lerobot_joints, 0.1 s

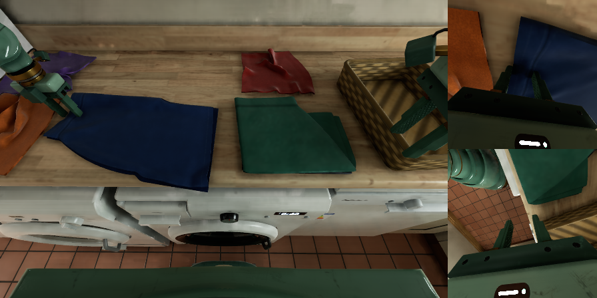R joints 117 75 -88 133 154 -127 22, 334 -308 1089, -1 0 -100, 99 -12 -1, 41. L joints 84 55 -77 59 121 -105 32, 557 474 927, 0 -9 -100, -8 -99 9, 42. Torso joints 315. Base. Head 0 56. Camera 146 0 1339, 56 0 -83, 0 -100 0
{"right_j1.pos": 117.1, "right_j2.pos": 75.5, "right_j3.pos": -87.7, "right_j4.pos": 133.2, "right_j5.pos": 153.7, "right_j6.pos": -127.2, "right_j7.pos": 21.8, "right_grip.pos": 37, "left_j1.pos": 83.8, "left_j2.pos": 54.8, "left_j3.pos": -76.6, "left_j4.pos": 58.9, "left_j5.pos": 120.5, "left_j6.pos": -105.3, "left_j7.pos": 32.0, "left_grip.pos": 38, "t1.pos": 315.3, "forward.pos": 0.0, "left.pos": 0.0, "turn_left.pos": 0.0, "pan.pos": 0.1, "tilt.pos": 56.1}

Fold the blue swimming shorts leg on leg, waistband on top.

{"right_j1.pos": 117.0, "right_j2.pos": 75.4, "right_j3.pos": -87.7, "right_j4.pos": 133.2, "right_j5.pos": 153.7, "right_j6.pos": -127.2, "right_j7.pos": 21.9, "right_grip.pos": 37, "left_j1.pos": 84.1, "left_j2.pos": 55.0, "left_j3.pos": -76.6, "left_j4.pos": 59.1, "left_j5.pos": 120.8, "left_j6.pos": -105.7, "left_j7.pos": 32.2, "left_grip.pos": 41, "t1.pos": 315.2, "forward.pos": 0.0, "left.pos": -0.2, "turn_left.pos": 0.0, "pan.pos": 0.1, "tilt.pos": 56.1}
